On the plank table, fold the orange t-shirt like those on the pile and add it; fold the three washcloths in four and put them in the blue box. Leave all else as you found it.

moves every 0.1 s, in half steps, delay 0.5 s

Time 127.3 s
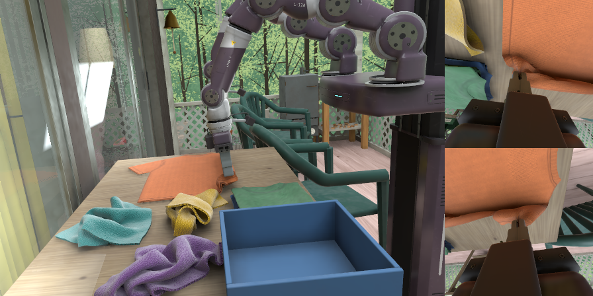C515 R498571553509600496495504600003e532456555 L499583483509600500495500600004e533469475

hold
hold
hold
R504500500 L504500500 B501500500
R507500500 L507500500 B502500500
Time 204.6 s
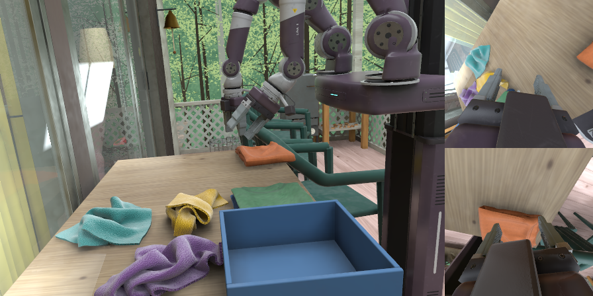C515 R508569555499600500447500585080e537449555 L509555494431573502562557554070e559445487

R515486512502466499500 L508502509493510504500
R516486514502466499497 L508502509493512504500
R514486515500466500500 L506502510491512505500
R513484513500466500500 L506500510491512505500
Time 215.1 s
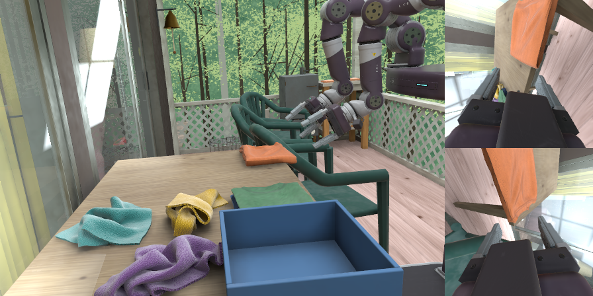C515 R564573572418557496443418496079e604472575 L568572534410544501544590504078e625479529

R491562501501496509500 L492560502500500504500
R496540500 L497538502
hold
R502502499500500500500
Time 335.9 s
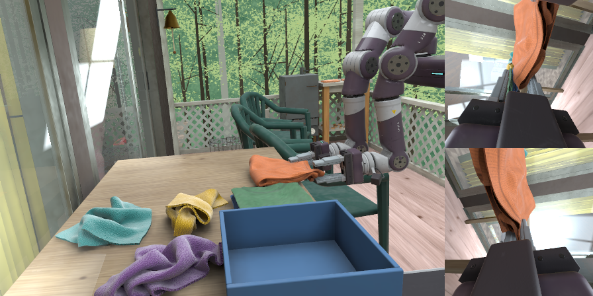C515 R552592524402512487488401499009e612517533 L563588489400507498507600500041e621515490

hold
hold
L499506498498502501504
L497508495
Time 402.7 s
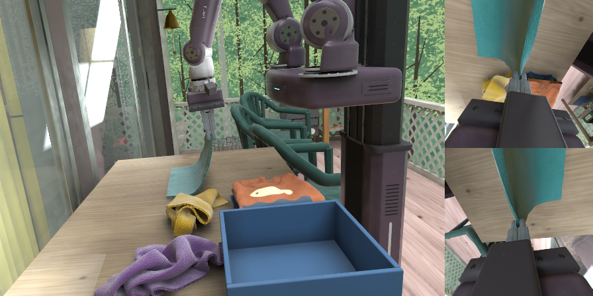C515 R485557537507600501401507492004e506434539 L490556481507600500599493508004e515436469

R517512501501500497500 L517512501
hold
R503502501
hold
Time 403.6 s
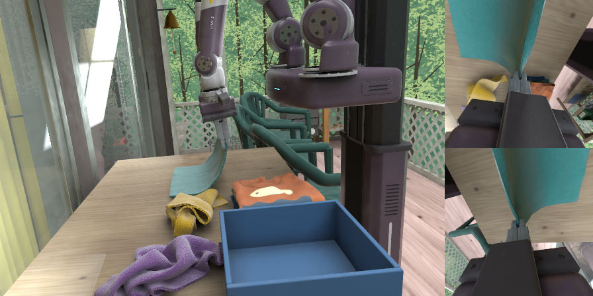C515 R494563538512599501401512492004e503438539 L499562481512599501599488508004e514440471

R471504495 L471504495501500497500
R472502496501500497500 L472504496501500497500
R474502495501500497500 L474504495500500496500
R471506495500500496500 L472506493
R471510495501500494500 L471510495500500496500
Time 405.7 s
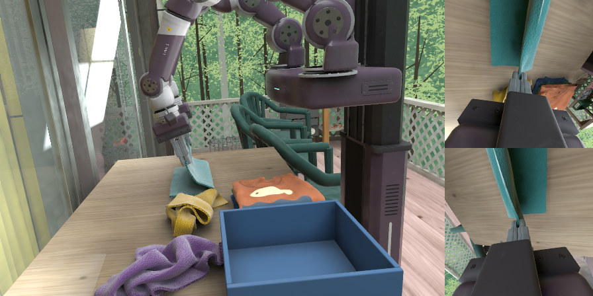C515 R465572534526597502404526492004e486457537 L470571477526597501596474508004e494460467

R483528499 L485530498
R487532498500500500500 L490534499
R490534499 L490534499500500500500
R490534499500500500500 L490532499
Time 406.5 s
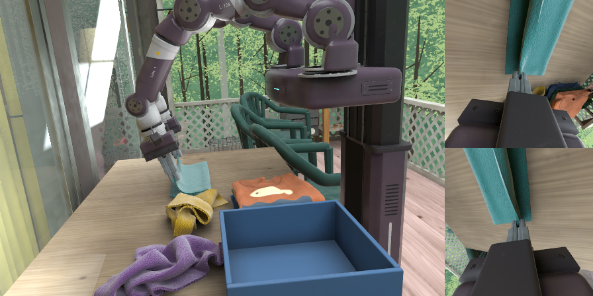C515 R457584533529596502405529492004e480472536 L462583477529596502595471508004e488475466

L502500499501500497500
hold
R506494501 L504496500
R513484502 L510484501
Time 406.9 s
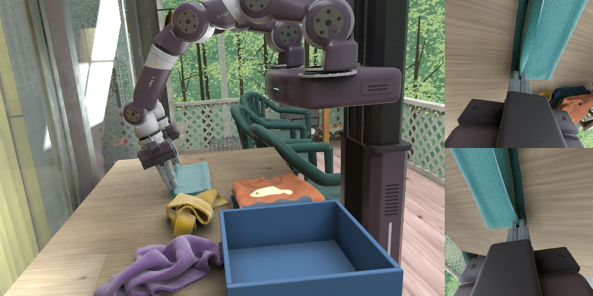C515 R455588533529596502405529492004e479477536 L460588477529596502595471508004e487480466

R515476502 L515476502
R517474501 L517472501500500500500
R517474501500500500500 L517474501
R517474501 L514474501500500500500
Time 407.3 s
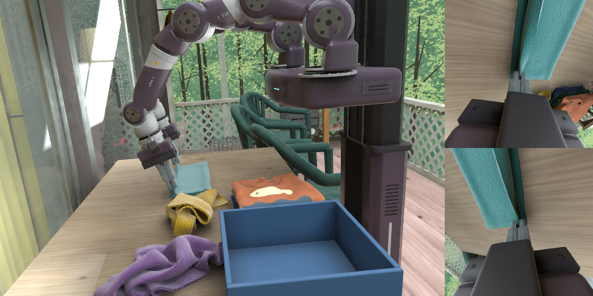C515 R455588533529596502405529492004e479476536 L460587477530596502595470508004e487481466

R521474504500500500500 L519474500501500502500
R528474504501500502500 L527472502499500503500
R532472502499500503500 L532472502499500503500
R533472503499500503500 L534472502499500503500
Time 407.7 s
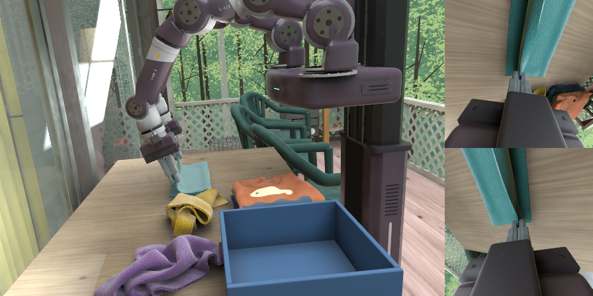C515 R457584534528596502404528492004e480471536 L462583477529596502595471508004e489475466

R533472503499500503500 L532472502499500503500
R533474503500500504500 L532472502499500503500
R533476503 L534476502499500503500
R534484502501500502500 L534482502499500503500
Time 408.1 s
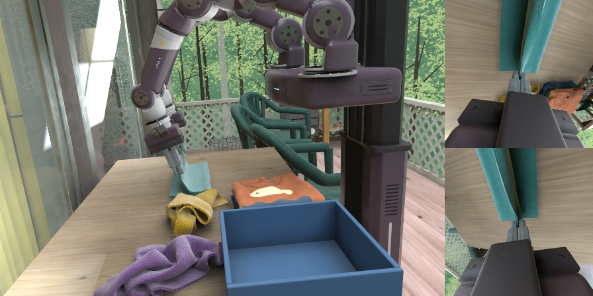C515 R462578534527596502404527492004e483463537 L466577477527596502596473508004e491467466

R534488502499500503500 L534488502499500503500
R537490503499500503500 L534490502
R537490503499500503500 L536490501499500503500
R537490503499500503500 L537488503
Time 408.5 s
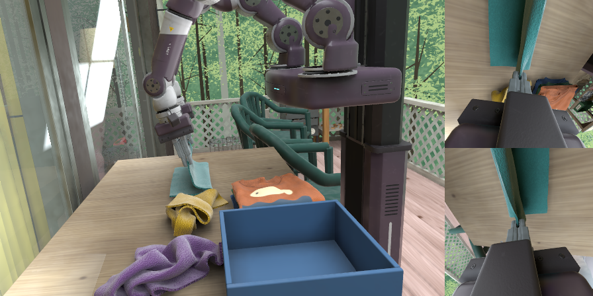C515 R468572535523597502403523492004e488454537 L473571478524597502597476508004e496457467

R535490504500500504500 L537488503499500503500
R535490504 L536490501499500503500
R522496501
R496508498501500497500 L494508499501500497500
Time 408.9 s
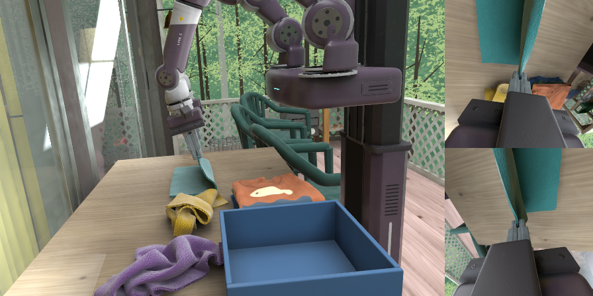C515 R476568535521598501403521492004e492448538 L480567478521598502597479508004e501451467

R477518498500500493500 L477518498500500493500
R470520497500500493500 L470522497500500493500
R471520499501500494500 L470520497501500494500
R475520497501500494500 L475520497501500494500
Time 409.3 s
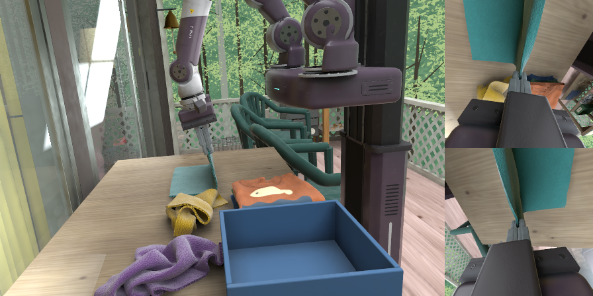C515 R483566536518598501402518492004e496444538 L488565479519598501598481508004e506446468

R475518497501500494500 L476520499501500494500
R473518498501500494500 L475520497501500494500
R473520498500500496500 L475520497500500496500
R475520497500500496500 L475520497500500496500
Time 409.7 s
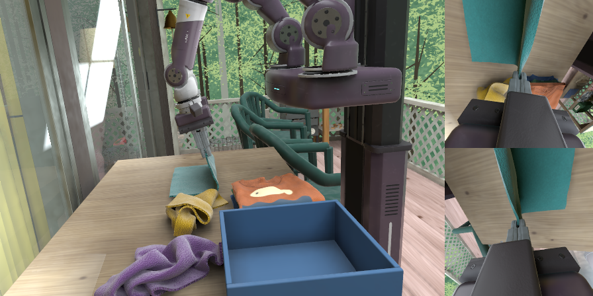C515 R480568535522597501403522492004e493448538 L484567479523597502597477508004e502450468

R477520498501500494500 L477520498501500494500
R478520499 L477522498501500494500
R480522498501500497500 L480522498
R480522498501500497500 L482522497499500498500
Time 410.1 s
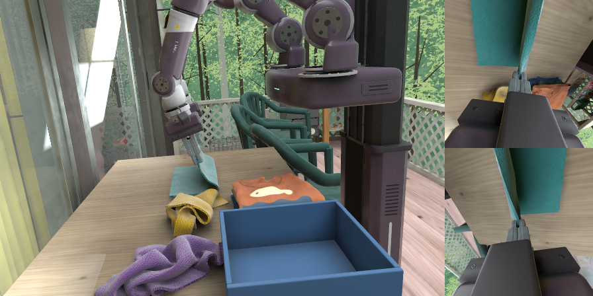C515 R474572535527596502404527492004e488454537 L478571478527596503596473508004e497457467

R480522498501500497500 L482522497501500497500
R480522498499500498500 L480522498
R482524497499500498500 L483524499501500497500
R487526498501500497500 L486528499
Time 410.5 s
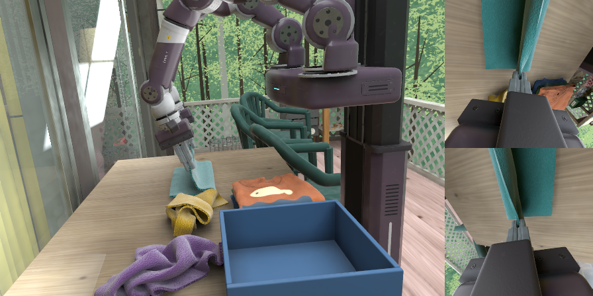C515 R468577535530595503405531492004e484461537 L473576478531595503595469507004e493465467

R487528498 L488530500499500498500
R487530498501500497500 L490530499
R492524498 L493522500502500499500
R497510499 L497510499
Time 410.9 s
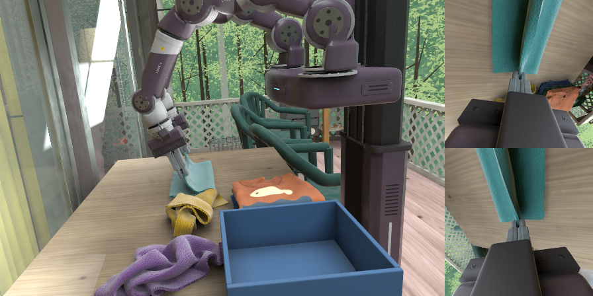C515 R463581534533595503406533492004e481468537 L468580477533594503594467507004e490471466

hold
hold
L502502499
L502502499
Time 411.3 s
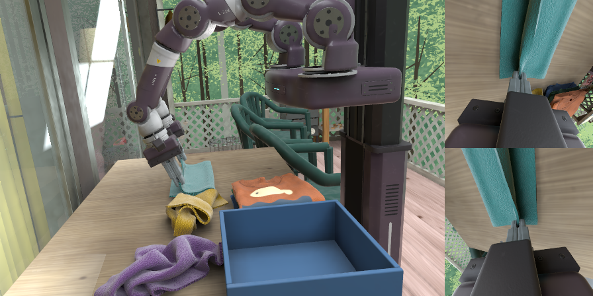C515 R460587534535594503407535492004e479476536 L465586477535594502593465507004e488479466

hold
hold
L502502499
hold
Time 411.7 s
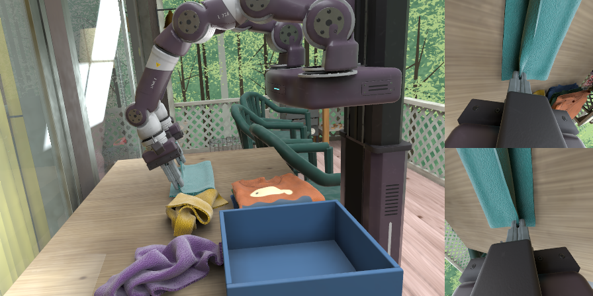C515 R460588534535594503407535492004e479477536 L464587477535594503593465507004e487481466

hold
L502500499
R502502499
R496506498499500503500 L497504499499500503500
R490508499500500507500 L490508499499498506500
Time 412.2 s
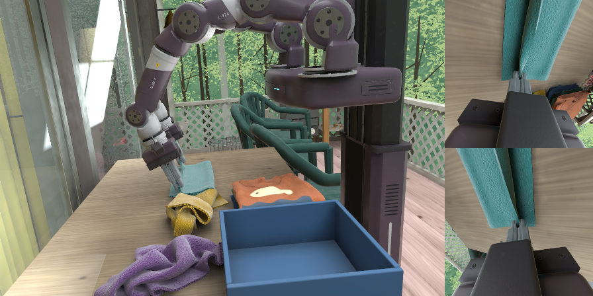C515 R460588534535594503407535492004e479477536 L464588477535594503593465507004e487481466

R488510500500500507500 L488510500497498507500
R487510498500500507510 L490510499498500508510
R492508498500500507506 L493506500500500507506
R497502499499500506505 L497502499499500506506
R500500500500500504500 L499500498
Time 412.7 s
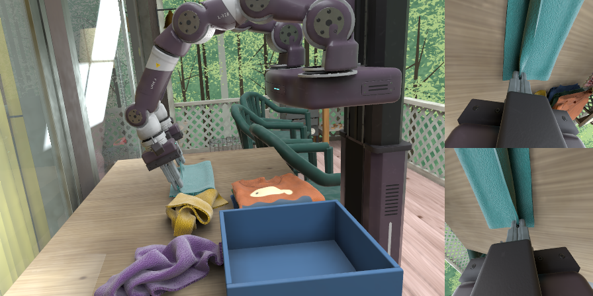C515 R459589533533594503406533492004e479477536 L463588477533594503594467508004e487481466

R498500501500500504511 L500500500499500503510
L500500500500500504500
R499500498499500503500 L499500498500500504500
R492502498499500510500 L490502499499500510500
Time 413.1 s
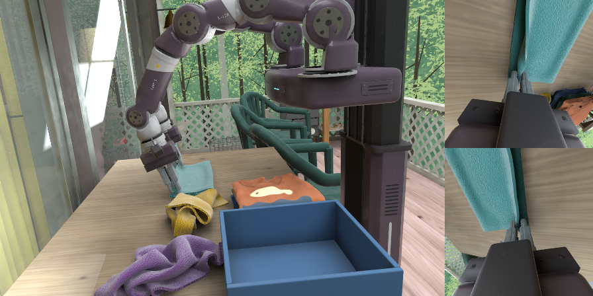C515 R456591533528596502405529492010e479478536 L461590477529596502595471509010e487482466

R483504499499500517500 L482504497498500515500
R480504498499500517500 L480504498497500518500
R477502498499500517500 L480504498499500517500
R480502498499500514500 L480502498499502514500
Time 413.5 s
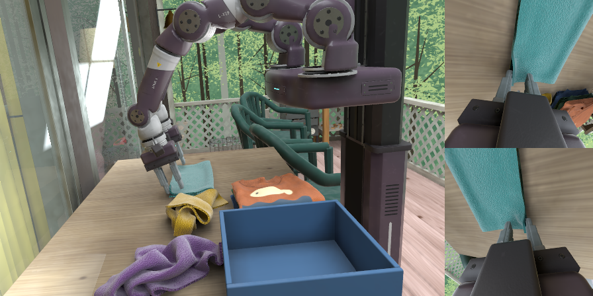C515 R456591533526596502404526492030e479477536 L461589477526597502596474509030e488480466

R485502498499500510500 L482502497499502510500
R485502498500500507500 L483502499500500507500
R483502499500500507500 L485502498499500506500
R483502499499500506500 L485502498499500506500
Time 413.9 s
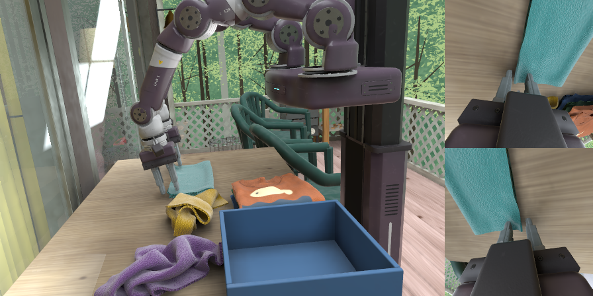C515 R452591533516599501402516492030e480475536 L457590476515599501598485509030e489479466

R485502498499500506500 L486502499500500507500
L490502499
L497500499
R500500500
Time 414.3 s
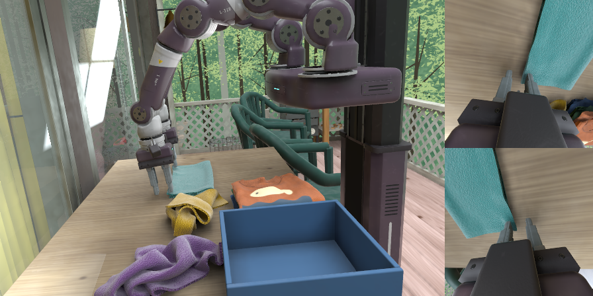C515 R448591533508600501401508492030e480475536 L452590476509600500599491508030e489478466

hold
R503498501500502500500 L502498499500498500500
R502482503499506503500 L502482496500494500500
R501464506500510504500 L503466493501492502500
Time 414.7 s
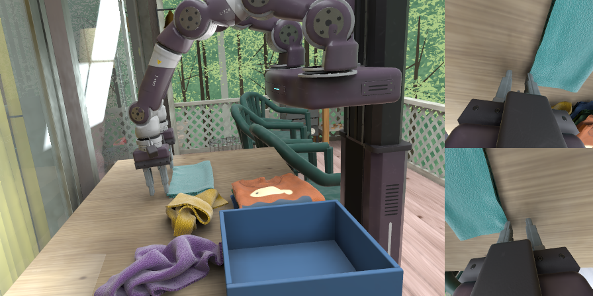C515 R445592532505600500401505492030e480476536 L449590476505600500600495508030e489479466

R500454507502512503500 L505458492499490503500
R501456506501512502500 L505458490499486503503
R509470506498520501500 L511460479499480503500
R518484506497528499503 L521464466498474501500
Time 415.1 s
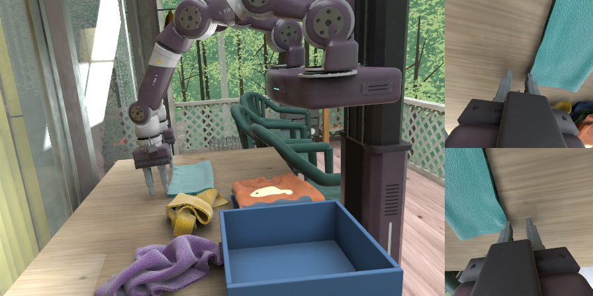C515 R445591532505600500400505493030e480475536 L449590476505600500599495509030e489479466

R522490505497530499500 L527468460500470500500
R521490504497530499503 L527468460500468500505
R521490504497530499500 L527470460497470499500
R522490505497530499500 L527470460498470501500
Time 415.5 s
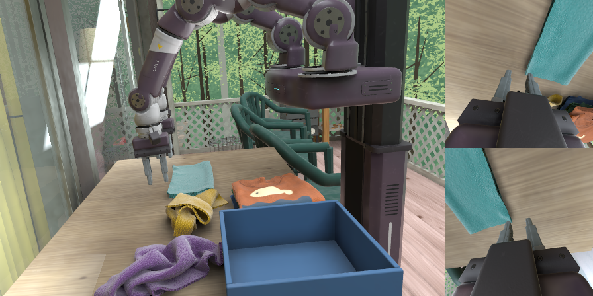C515 R445581534502600500400502502030e482467537 L450581474503600501598497519033e490470465

R520490506498530501500 L527470460498470501500
R520490506498530501504 L527468460498470501504
R522492505497530499500 L527468460500470500500
R522492505497530499500 L528468462499470498503
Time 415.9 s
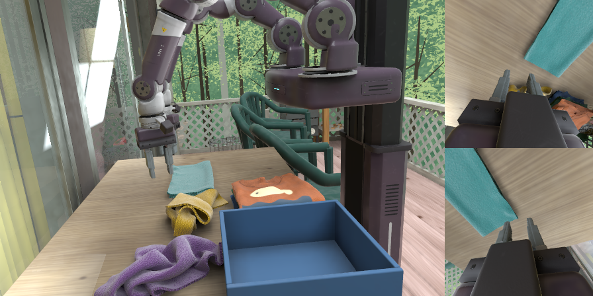C515 R449579535502600497403503525035e484462539 L455573465502600501591498540038e494461460

R519490505497530499500 L525470461497470499500
R521492504497530499500 L525472461498470501500
R520496502499530498500 L524480466498472501500
R518502498498530497500 L521490473499476498500
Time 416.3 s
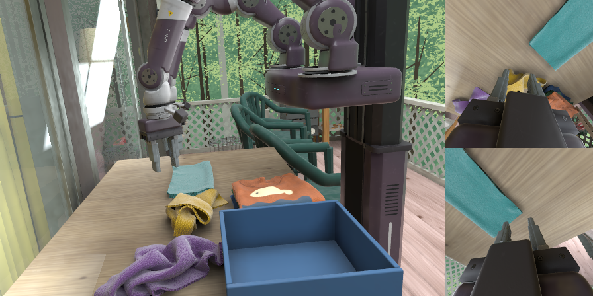C515 R453576536501600495411503546039e486458541 L461566456500600501580499560042e498452454

R515506498497528495500 L516494476499478498500
R515508498498528497500 L515494474500476500503
R515508498498528497500 L516494476500476500500
R517506497498530497500 L518494475499478498500
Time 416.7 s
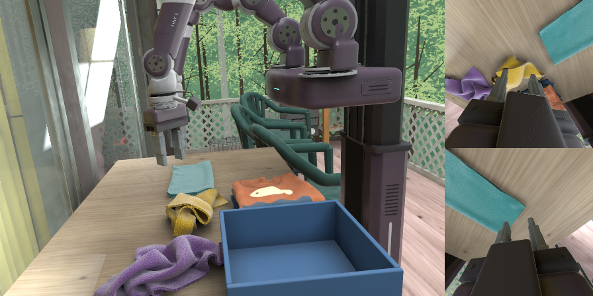C515 R457575537500600493424504565039e488455542 L466560448499600500564500577045e503445449

R518506498498530497500 L518496475499478498500
R515506498498530497500 L518496475500476500500
R515508498498528497500 L519494477500476500500
R515508498496528498500 L516494476498478501500
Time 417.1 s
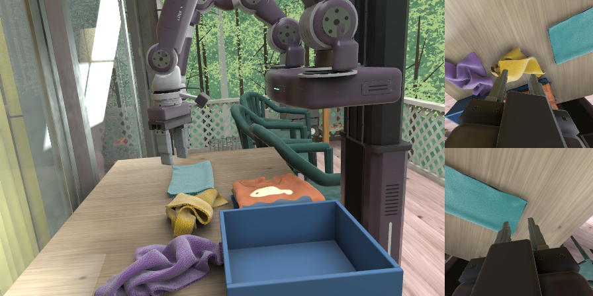C515 R460576537501600491441507580039e489455543 L469558442500600500549500587048e506442445

R515506498496530498500 L516494476498478501500
R517506497498530497500 L518494475500478500503
R515506498498528497500 L518496475499478498500
R515506498498526497500 L517496478499478498500
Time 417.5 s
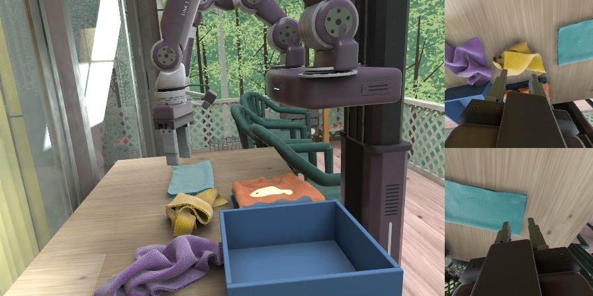C515 R463577536501599489461510591039e489455543 L473556437500600501533499594048e508440442

R509504499499516498500 L510496486
L504500495500496500500
hold
hold
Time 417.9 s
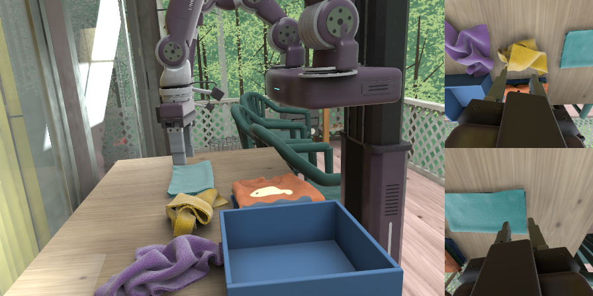C515 R467578536501599487482513598039e489455544 L476555431500600500517500599051e511438439

hold
hold
R502516499496500500503
R501530497493500500500
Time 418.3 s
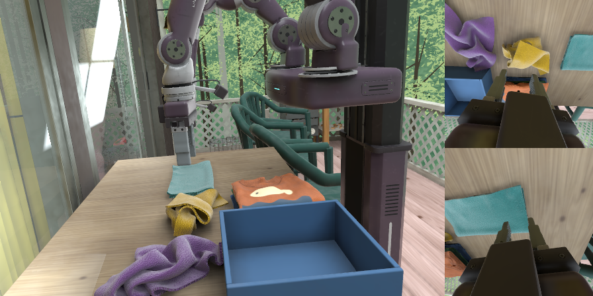C515 R468579536500599486492514599039e490455544 L478554429500600500509500600051e512437437

R501536497492500498500
R501534497493500500500
R502526499496500500500
R503520501
R500516500
